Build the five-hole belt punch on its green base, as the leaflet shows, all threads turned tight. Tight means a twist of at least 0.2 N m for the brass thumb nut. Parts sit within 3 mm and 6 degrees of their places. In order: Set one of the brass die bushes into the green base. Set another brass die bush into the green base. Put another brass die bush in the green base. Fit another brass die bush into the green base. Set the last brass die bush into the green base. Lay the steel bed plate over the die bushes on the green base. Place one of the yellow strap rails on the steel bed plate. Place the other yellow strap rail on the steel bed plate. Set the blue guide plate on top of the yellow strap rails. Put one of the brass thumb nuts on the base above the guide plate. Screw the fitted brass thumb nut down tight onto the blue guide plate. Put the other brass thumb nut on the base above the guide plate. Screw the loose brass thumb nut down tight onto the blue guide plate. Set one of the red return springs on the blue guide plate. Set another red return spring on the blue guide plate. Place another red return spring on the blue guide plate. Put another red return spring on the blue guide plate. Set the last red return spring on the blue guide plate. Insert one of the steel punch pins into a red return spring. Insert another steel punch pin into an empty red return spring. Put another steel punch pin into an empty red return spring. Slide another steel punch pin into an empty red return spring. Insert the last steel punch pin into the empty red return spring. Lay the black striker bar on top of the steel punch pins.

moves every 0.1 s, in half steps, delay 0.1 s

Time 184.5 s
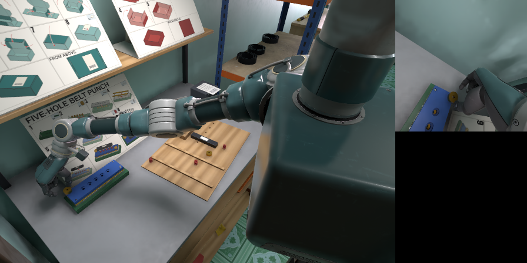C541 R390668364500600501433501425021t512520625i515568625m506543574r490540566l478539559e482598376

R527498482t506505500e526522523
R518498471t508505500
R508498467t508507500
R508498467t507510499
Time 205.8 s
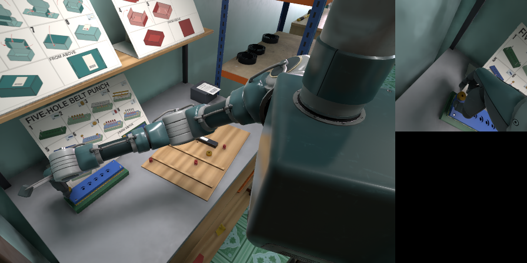C541 R393666362497600498420499560024t514519623i516575627m506543573r490541562l479539558e492609380

Rt501501501i500499499m500501501
Rr500500502
Rt500502501r500500502
Ri499500500
Rr500500502
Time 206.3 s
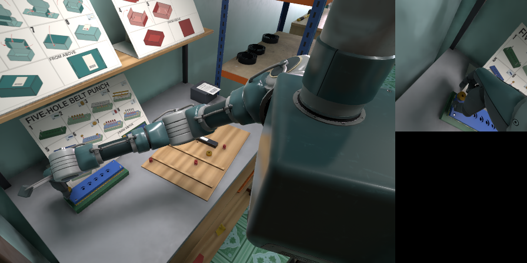C541 R393666362497600498420499560024t515520624i515574626m506544574r490541565l479539559e492609380

Rt500501500
hold
Rt500501500
R509504504502494497500t500503500i500498500
R527510517506484492500t500504499i501493499r500500499
R540514523506476492500t499500500i500498500r499500500
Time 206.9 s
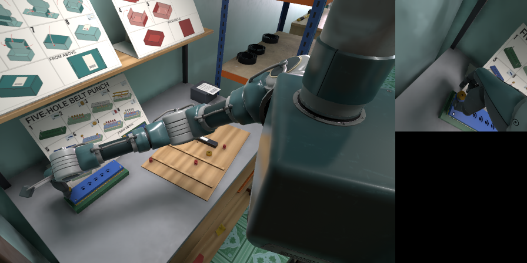C541 R394667362498600498419499559022t515522624i515574626m506544574r490541566l479539559e492609381

R539508517503472495500t500501500i500497500
R532504513500470497500t501507499i501489498m500500498r500500498l500500499
R519498515500470500500t501514497i502481496m500500497r500500497l501500497
R490498518500472500500t500499501i500500499m500500501r500500501l500500501
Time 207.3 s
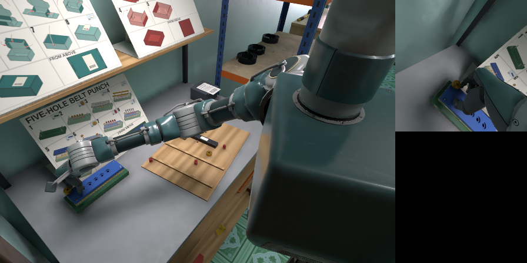C541 R402669367502600501408501540013t515528623i515568626m506544573r490540565l478539559e499609390

R444500510500472500500i499508502m500500502r500500502
R431498498500472500500l500500502
R464498485500472500500
R500498478500472500500
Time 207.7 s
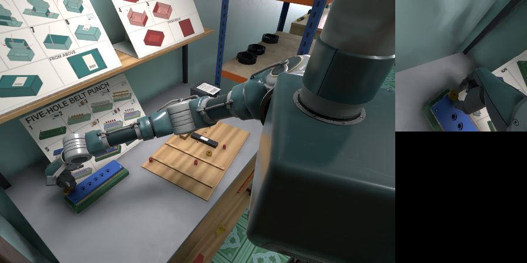C541 R393669369502600501403502522019t514524625i515571627m506544574r490540566l478539560e494606388

R507498473499472502500t503504499
R498498467499472502500t504504499
R488498468499472502500
R487498469500472500500t506506500
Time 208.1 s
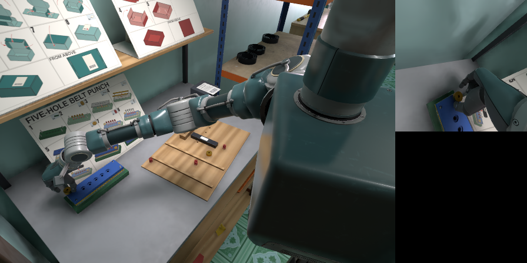C541 R393669364502600501400502499023t513520625i515572627m506544574r490540566l478539560e494605389

R494498469500472500500t505509499e485486494
R517496483498472499500t505512499
R556498514498472499500t501506499
R566498534500472500500t498499500
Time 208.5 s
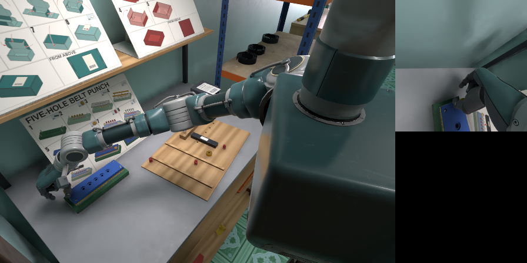C541 R394669360503600501402503478016t518527624i515572627m506544574r490540566l478539560e492602389

R531498529500472500500
R495500518498472499500
R482500522500472497500t499498500i499493498
R489498526500472500500i499493498
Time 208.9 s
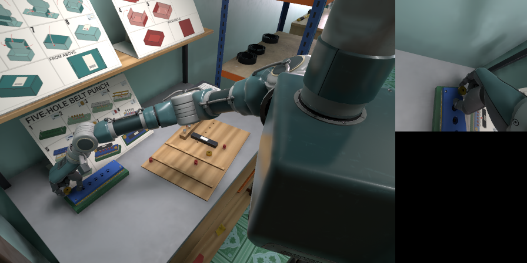C541 R398669365502600501409502458019t516525624i515576627m506544574r490540566l478539560e497602396

R499498529500472500500i500492498
R504500529500472500500i500492498
R496500524501472498500i501491498
R483500503501472498500i502490498
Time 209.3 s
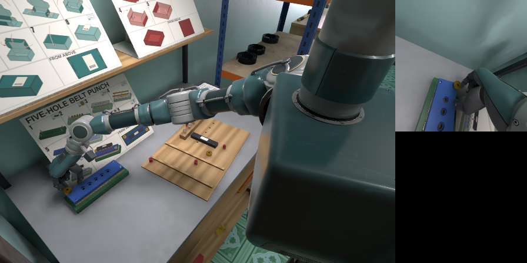C541 R397669371502600501420502441019t515524624i514572625m506544574r490540566l478539560e493600394

R466498462500472500500i501498500
R464498436500476500500i500504502
R489498453500484500500i499505502
R516498484500492500500
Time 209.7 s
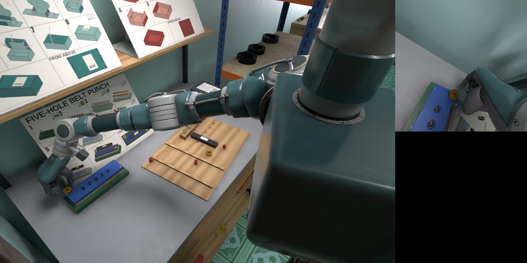C541 R391669366502600501431502428017t515524624i516568625m506544574r490540566l478539560e482596380

R527498492500496500500t503506500
R528498488t504506500i500501500
R522500496t504506500
R515500510t503506500
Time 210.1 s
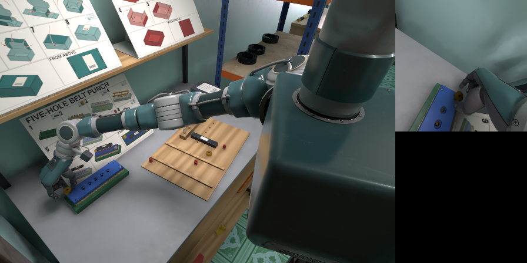C541 R395669363502600501434502425021t514522625i515572626m506544574r490540566l478539560e485598383

Rt502505500
R504500505t501502500
Rt500500499
R504500498t499503500i500496500
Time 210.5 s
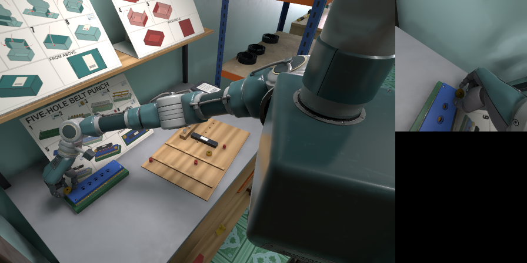C541 R396669365502600501434502425015t517528625i515572626m506544574r490540566l478539560e487599385

Rt498504500i500495500
Rt499503500i500494500
Rt499504500i500494500
Rt499504500i500499500
